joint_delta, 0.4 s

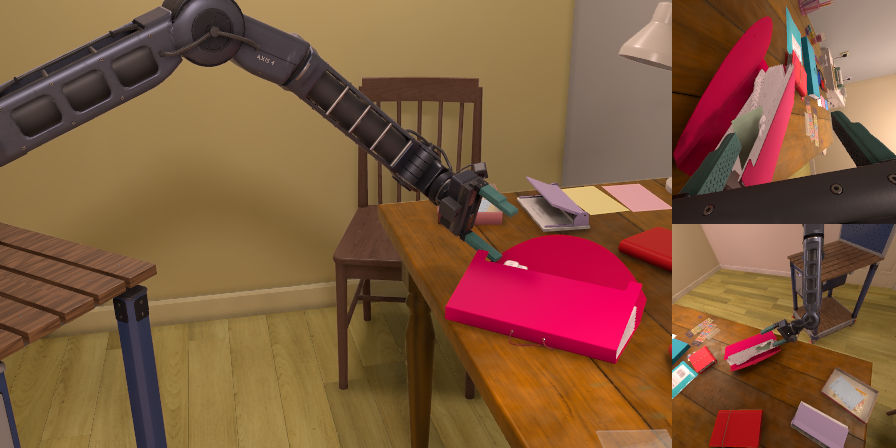R joints -57 64 2 69 -86 67 -136, 817 624 117, 90 -27 -35, 30 -19 93, 98. Camera 1287 -644 689, -50 78 -38, 85 53 -4

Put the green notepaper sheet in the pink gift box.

R499507501497496492490427
